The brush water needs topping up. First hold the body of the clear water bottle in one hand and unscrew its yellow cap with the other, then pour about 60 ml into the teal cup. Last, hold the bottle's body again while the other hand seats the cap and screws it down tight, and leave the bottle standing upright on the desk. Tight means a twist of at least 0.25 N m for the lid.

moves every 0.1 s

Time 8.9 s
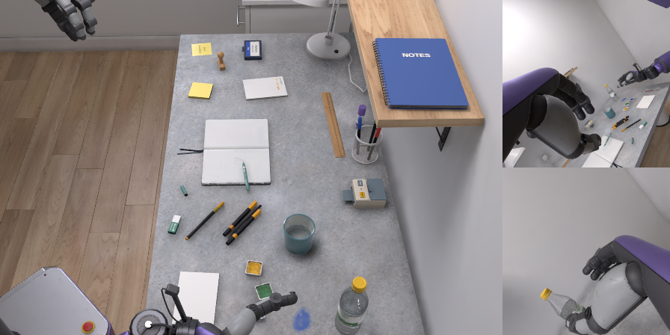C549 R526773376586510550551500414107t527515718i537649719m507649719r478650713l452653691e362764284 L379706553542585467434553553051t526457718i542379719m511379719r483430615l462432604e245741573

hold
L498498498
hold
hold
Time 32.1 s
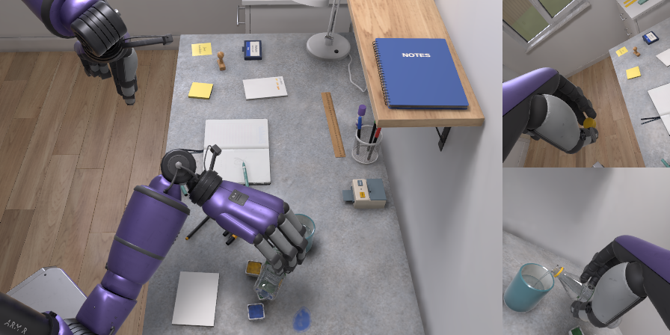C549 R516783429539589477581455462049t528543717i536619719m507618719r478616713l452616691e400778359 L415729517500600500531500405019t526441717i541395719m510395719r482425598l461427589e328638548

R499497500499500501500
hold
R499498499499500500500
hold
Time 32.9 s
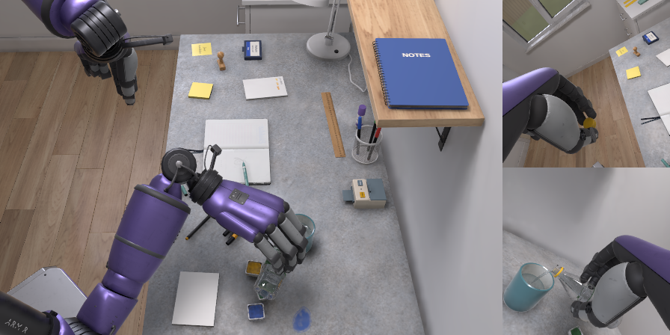C549 R516782429539589476581455462049t528543717i536619719m507618719r478616713l452616691e401778360 L415729517500600500531500405019t526441717i541395719m510395719r482425598l461427589e328638548

hold
hold
hold
hold
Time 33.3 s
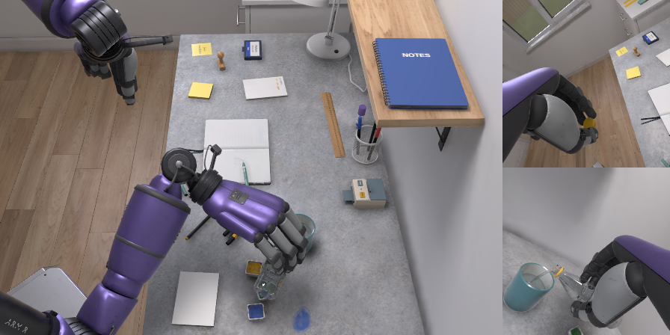C549 R516782429539589476581455462049t528543717i536619719m507618719r478616713l452616691e401778360 L415729517500600500531500405019t526441717i541395719m510395719r482425598l461427589e328638548

hold
hold
R499498499501500500500
R499500499503500499500
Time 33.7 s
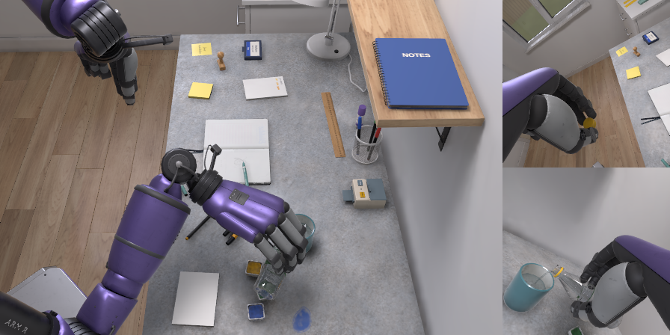C549 R517783429539589477581455462049t528543717i536619719m507618719r478616713l452616691e400778359 L415729517500600500531500405019t526441717i541395719m510395719r482425598l461427589e328638548

R498502498506500497500
R497503496510500495500
R497500496514500493500
R497491496516500492500
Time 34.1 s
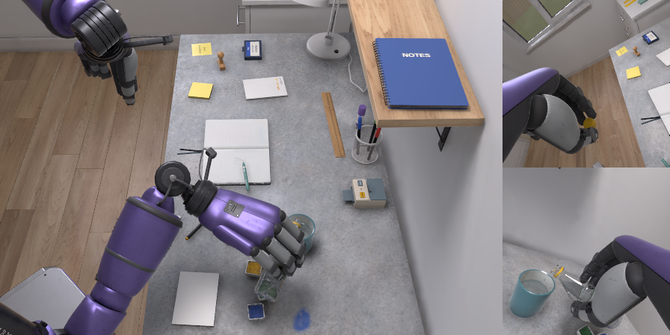C549 R516783429546589494578457454049t528543717i536619719m507618719r478616713l452616691e394780354 L415729517500600500531500405019t526441717i541395719m510395719r482425598l461427589e328638548

R495482497516500492500
R487479504516501492500e485504498
R476482514515501492500e484505502
R468486521515502492500e492502496
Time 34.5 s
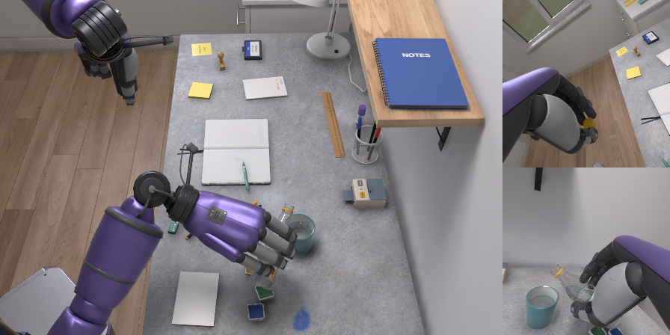C549 R510775434556581516573461443049t527543717i536619719m507618719r478617713l452616691e384783347 L415729516500600500531500405019t526441717i541395719m510395719r482425598l461427589e328638548

R464489525515501492500e490502497
R464491525515501493500e492502497
R464493525516500494500e496501495
R466494524516498495500e491502495
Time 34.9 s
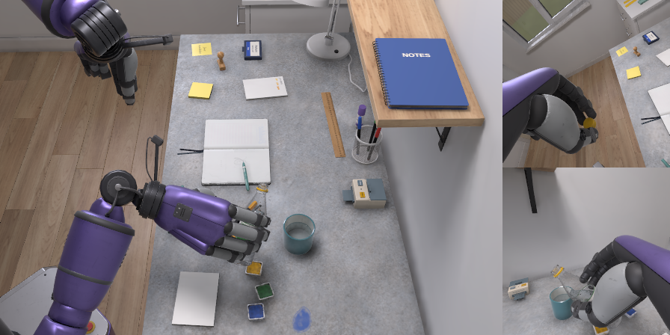C549 R495770446566567534567468433049t527543717i536619719m507618719r478616713l452616691e378784341 L415729517500600500531500405019t526441717i541395719m510395719r482425598l461427589e328638548

R467497523516496496500e482503497
R467498523517495496500e479503496
R467498524517494496500e488501491 Lt503475492
R467500524517494496500e502498487
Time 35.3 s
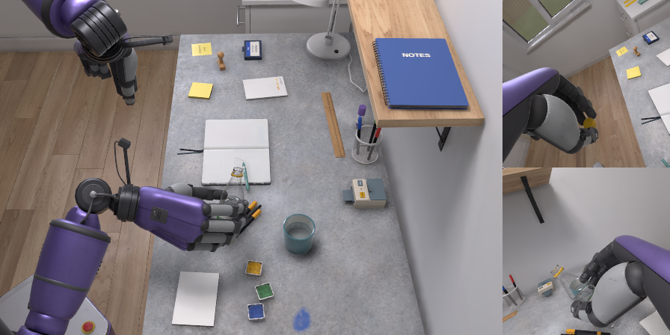C549 R481768457567551554570481431049t527543717i536619719m507618719r478617713l452616691e368784336 L415729517500600500531500405019t526441717i541395719m510395718r482425598l461427589e328638548

R466502525516494495500e501498489
R463504528516494495500e492500495
R461505530516493495500e488501500
R460506531514493496500e489502504
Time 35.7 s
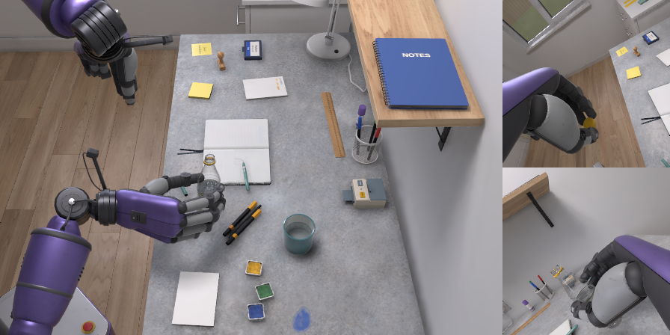C549 R467769469566532568574490433049t527544717i536619719m507618719r478617713l452616691e363784330 L415729517500600500531500405019t526441717i541395719m510396718r482425598l461427589e328638548

R460506532513492496500e492502508
R459505534510492497500e494503512
R458504534507492498500e496503515
R459502534503492500500e497503519
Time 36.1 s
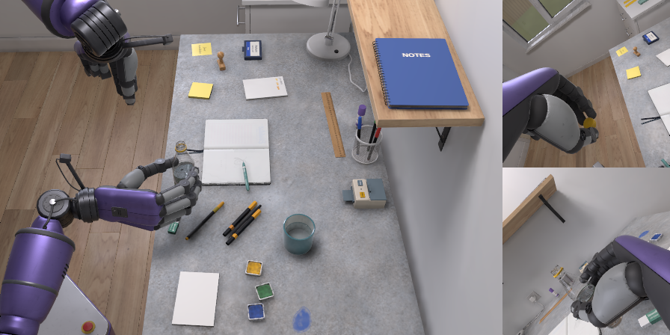C549 R447770486560515579580496440049t527544717i536619719m507618719r478617712l452616691e357785333 L415729517500600500531500405019t526441717i541395719m510396718r482425598l461427589e328638548

R460500534501491501500
R461499534500491501500
R460499534499492501500e497503523
R460499534499492500500
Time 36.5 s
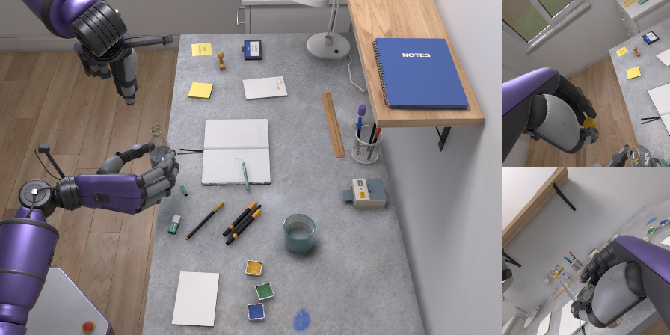C549 R432771499553515584585497447049t527544717i536619719m507618719r478617712l452616691e352786340 L415729517500600500531500405019t526441717i541395719m510396718r482425598l461427589e328638548

R462499533500492500500
R468500528500493500500
R474499522500494500500e502502517
R483499514e506501513
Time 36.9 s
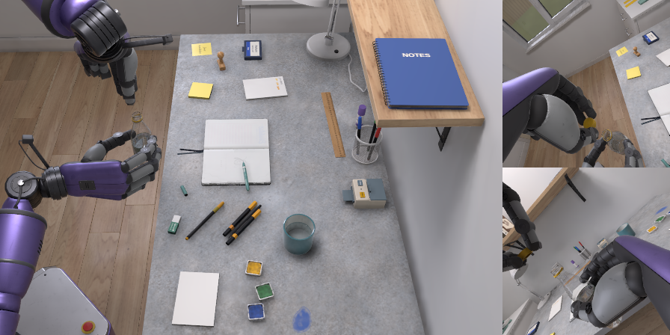C549 R417771512546515587589497454049t527544717i536619719m507618719r478617712l452616691e348786347 L415729517500600500531500405019t526441717i541395719m510396718r482425598l461427589e328638548

R490499508499496501500
R495499503
hold
hold
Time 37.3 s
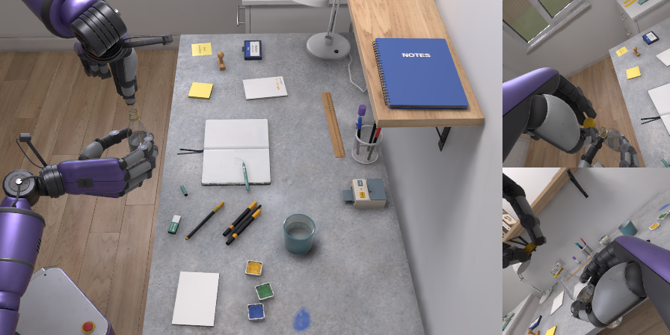C549 R414771515543516589590497457049t527544717i536619719m507618719r478617712l452616691e348786348 L415729517500600500531500405019t526441717i541395719m510396718r482425598l461427589e328638548

R500498499
R500498500501500499500
hold
R499499499 L498501499499500499500
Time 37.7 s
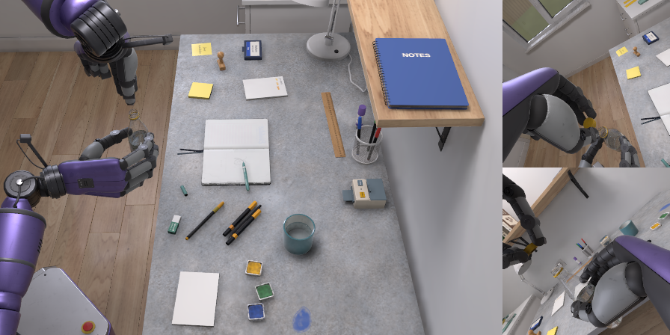C549 R414771515543515589590497457049t527544717i536619719m507618719r478617712l452616691e349786348 L415729517501600500531500405019t526441717i541395719m510396718r482425598l461427589e328638548

L497506500498500496500
L496511501496500493500
L494516502493500491500e483512526
L494520502492500490500e481506526
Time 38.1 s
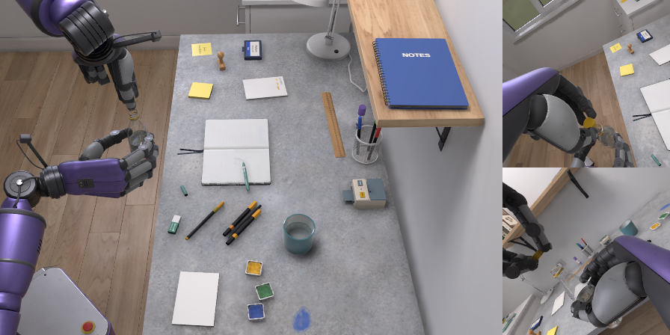C549 R414771515543515589590497457049t527544717i536619719m507618719r478617712l452616691e349787348 L414735517512599493531490405019t526441717i541395719m510396718r482425598l461427589e323640555

L495521502493500491500e482505523
L496517501495500495500e489509515
L497513500
L499508499
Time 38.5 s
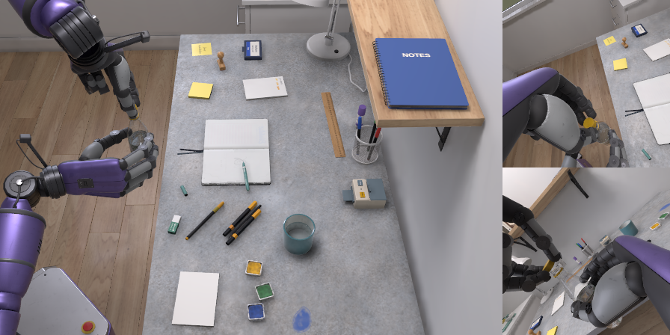C549 R414771515543515589590497457049t527544717i536619719m507618719r478617712l452616691e349787348 L414743517519597487529482406019t526441717i541395719m510396718r482425598l461427589e317641562

L500503499
L499501498500500500500
L500500498
L501500497
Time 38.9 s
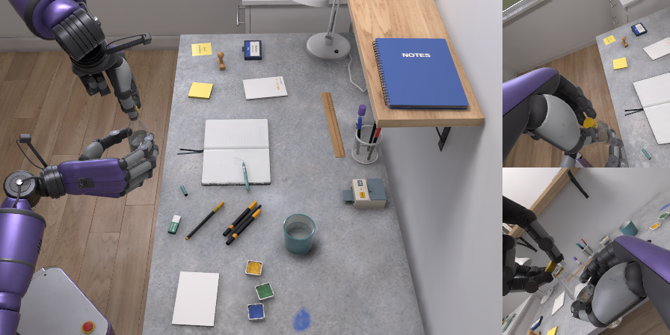C549 R414771515543515589590497457049t527544717i536619719m507618719r478617712l452616691e349787348 L414743517519597487529482406019t526441717i541395719m510396718r482425598l461427589e318642562

L502499497
L503499497502500503500e510510491
L503500497505500507500e519519482
L503501495507500510500e525521474
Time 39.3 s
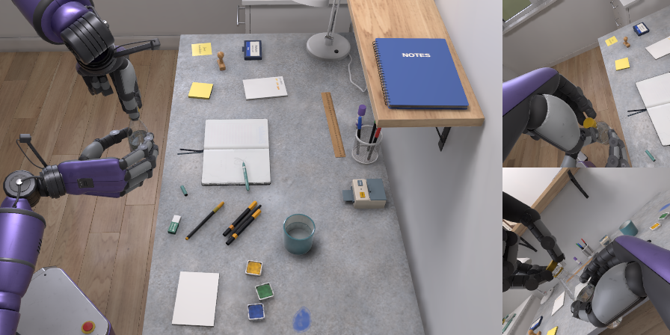C549 R414771515543515589590497457049t527544717i536619719m507618719r478617712l452616691e349786348 L415744517511599491531488406019t526441717i541395719m510396718r482425598l461427589e321645558

L503501495509500510500e526519470
L501501496508500508500e520517475
L498502498505500505500e512519486
L497502500
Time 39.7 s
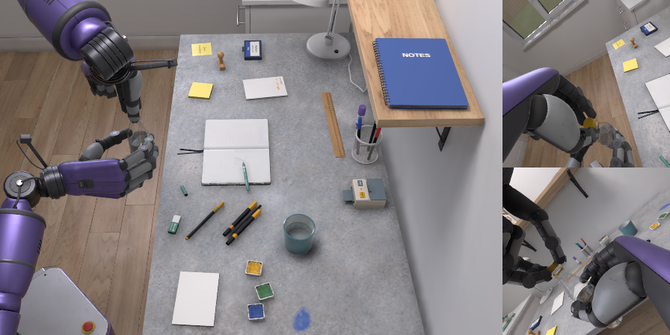C549 R414771515543515589590497457049t527544717i536619719m507618719r478617712l452616691e348787348 L415744516499600499531500405019t526441717i541395719m510396718r482425598l461427589e330651549

L498500500501500499500t501475492
hold
hold
hold
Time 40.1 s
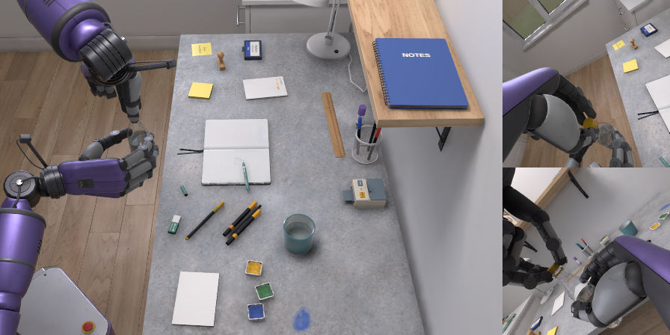C549 R414771515543515589590497457049t527544717i536619719m507618719r478617713l452616691e349786348 L415745516500600500531500405019t526441717i541396719m510396718r482425598l461427589e330651549

L499500499
L499501499500502500500
R499499499500499500500 L499502499500509500500
R500499499500497500500 L498500499500518500500
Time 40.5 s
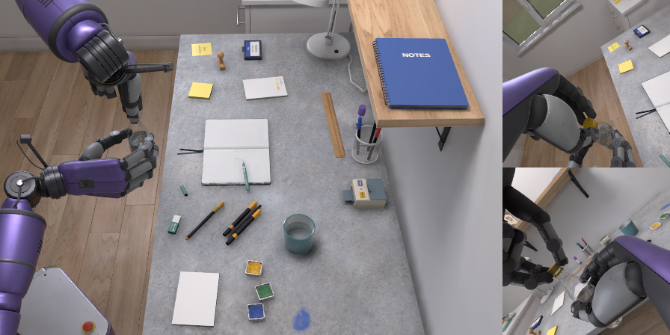C549 R414771515542515589591497458049t527544717i536619719m507618719r478617713l452616691e349786347 L415746517500600500522500402019t526441717i541396719m510395718r482425598l461427589e329651550

R500498499500496500500 L498499499500530500500e482501525
R501498498500495500500e515500496 L498499498500540499500
R501499498500494500500e517502495 L498500499500544499500
R500499498500494500500 L497501499499544499500e461501542
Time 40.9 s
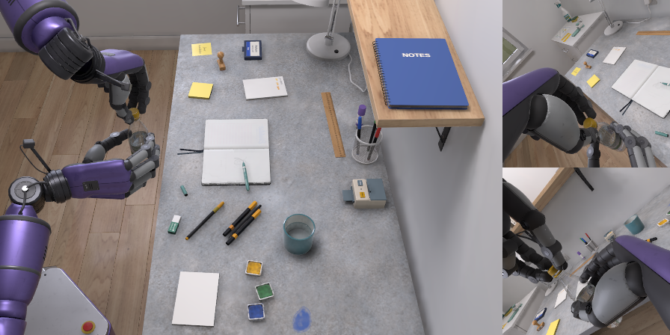C549 R414772515536516592593497464049t527544717i536619719m507618719r478617713l452616691e354786343 L415746517499600501470501405019t526441717i541396719m510395718r482425598l461427589e319647562

R501496498501494499500 L498497499499543499500
R500498498500494499500 L497499499498543499500
R500498498500495499500 L497500500498542499500e451506540
R501498498500495500500e518499498 L498499500498541498500
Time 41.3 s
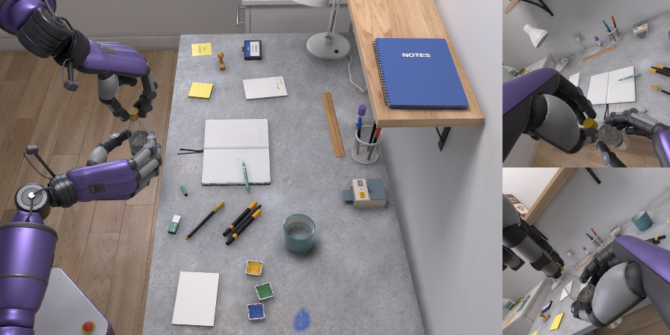C549 R414771515528515595596497472049t527544717i536619719m507618719r478617713l452616691e360786337 L415746517498600502417500444019t526441717i541396719m510395718r482425598l461427589e300645578

R501498498500495500500 L498499500497537498500
R501496498500496499500 L498497500497533498500
R500499498499496499500 L497501500497530498500
R500499499500497499500 L499500501498527498500e478512514
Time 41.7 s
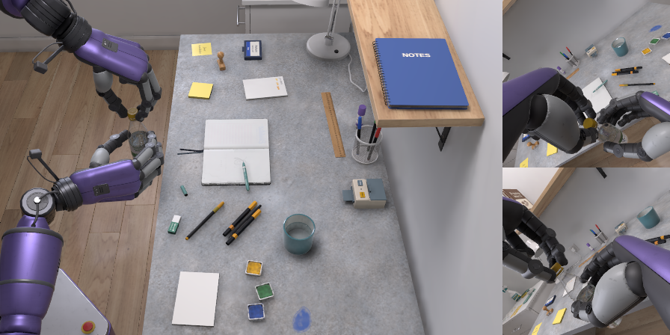C549 R415771514520515597598497480049t527544717i536619719m507618719r478617713l452616691e366784333 L414746517498600502400498500019t526441717i541396719m510395718r482425598l461427589e286646587

R500498499500497500500 L499499501498524498500
R500498498500497500500 L499499500498522498500
R500499498500497499500 L499500500498522499500e495513504
R501499499500497499500 L500500500498521499500
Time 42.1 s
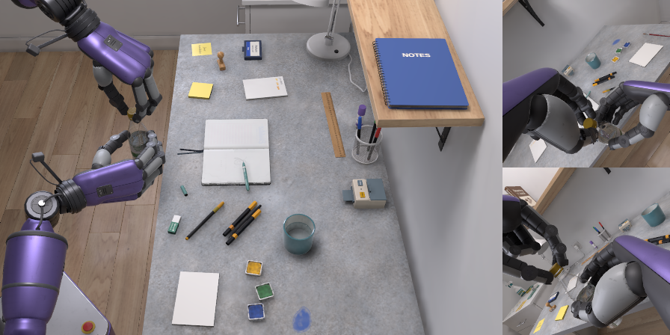C549 R415771515516515598599497484049t527544717i536619719m507618719r478617713l452616691e369783330 L414746517500600502407499536019t526441717i541396719m510395718r482425598l461427589e281647590

R501498499500497500500 L500500500498521499500
R500497499500497500500 L499499500499521500500e507522499
R499498499500497499500 L499499500499522500500e512524496
R500499498500497499500t503533491i500481495m500489497 L500500499499523500500
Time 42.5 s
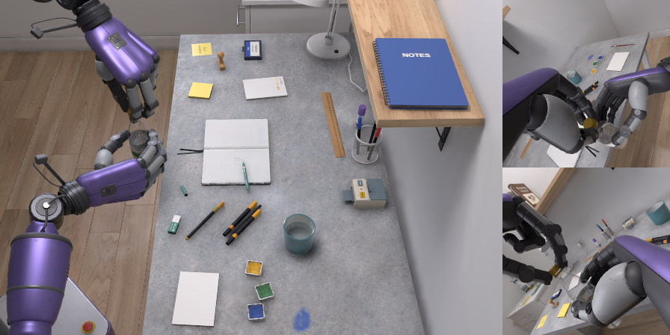C549 R415770515512515598599497488049t527544717i536619719m507618719r478617712l452616691e373782328 L414745517501600501422500562019t526441717i541396719m510395718r482425598l461427589e282652590

R500500498499497500500 L500502499499524501500e520535491
R500498499500497500500 L500500499499525501500i498512496
R501498499500496500500 L500499498500527501500
R501499498500495499500 L500500498500530501500e538526476
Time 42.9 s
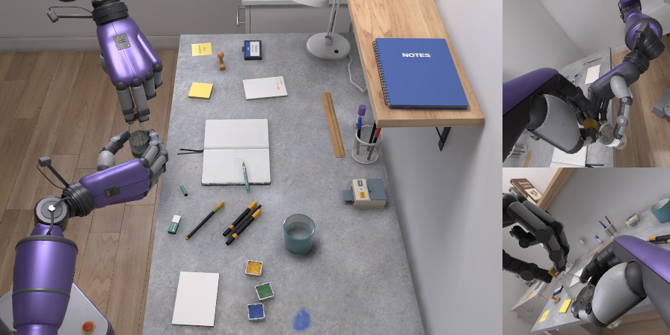C549 R415771515506515599600497494048t527544717i537619719m507618719r478617713l452616691e377781326 L414746517502600500458501591019t526441717i541396719m510395718r482425598l461427589e289664587

R501499499500495500500 L500500498500533501500
R501499499500495500500 L500500498501537502500e555513460
R500499498500495500500 L500501498502541502500
R501498498500495500500 L501499497503543502500e563502443
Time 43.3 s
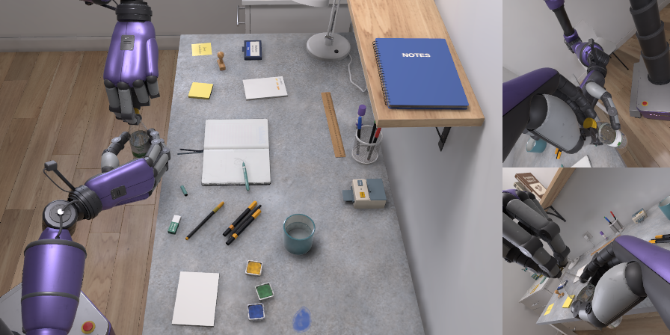C549 R415771515499515599600497501048t527544717i537619719m507618719r478617713l452616691e384779323 L415746518503600497516502599019t526441717i542396719m510395718r482425598l461427589e306670575

R501498498500494500500 L500500496503543502500e564495437
R501498499500494499500 L499499497504543502500e561490433
R501498499500494499500 L499499497505544502500
R501498499500494500500 L499499496505544501500
